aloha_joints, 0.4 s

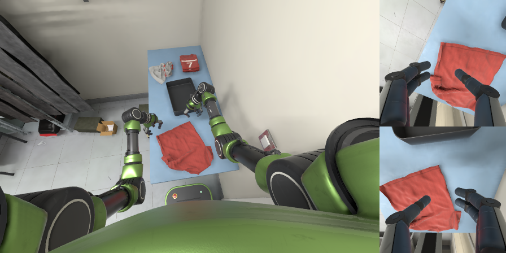R joints -5 26 67 -140 94 -90, 611 -106 1005, -1 0 -100, 13 -99 0, 47, tips 0 -32 146, 12 32 146, -12 31 147. L joints 0 6 95 36 -83 117, 531 160 1006, -1 0 -100, 43 -90 -1, 46, tips 0 32 146, 12 -31 146, -12 -31 146. Torso joints 832. Base. Head -8 62. Camera 98 -9 1818, 46 -7 -88, -14 -99 0
[0.004, 0.104, 1.655, 0.620, -1.448, 2.040, 0.37, 0.000, 0.032, 0.146, 0.012, -0.031, 0.146, -0.012, -0.031, 0.146, -0.084, 0.446, 1.172, -2.444, 1.637, -1.571, 0.37, 0.000, -0.032, 0.146, 0.012, 0.032, 0.146, -0.012, 0.031, 0.147, 0.832, 0.000, 0.000, 0.000, -0.142, 1.083]

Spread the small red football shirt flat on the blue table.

[0.009, 0.189, 1.560, 0.641, -1.474, 1.973, 0.37, 0.000, 0.032, 0.146, 0.012, -0.032, 0.147, -0.012, -0.032, 0.147, -0.104, 0.603, 0.932, -2.442, 1.616, -1.685, 0.37, 0.000, -0.032, 0.146, 0.012, 0.031, 0.146, -0.012, 0.032, 0.147, 0.832, 0.000, 0.000, 0.000, -0.142, 1.082]
